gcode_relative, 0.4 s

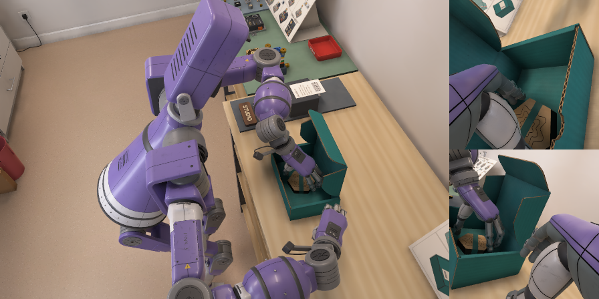R 407 -310 970, 5 45 -89, 65 66 37, 52, tips 15 13 125, 21 80 125, 4 80 125, -12 81 122. L 413 -110 892, 9 9 -99, -70 71 0, 88, tips 15 5 124, 21 -97 127, 4 -99 126, -13 -99 122. Base. Camera 159 -756 1898, 3 64 -77, 98 -16 -10

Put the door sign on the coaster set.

T1 G91 G1 X0.0 Y0.0 Z0.0 A0.0 B0.0 C0.0 S51.5
T2 G91 G1 X-21.3 Y21.4 Z69.3 A-1.8 B1.8 C-1.5 S87.3
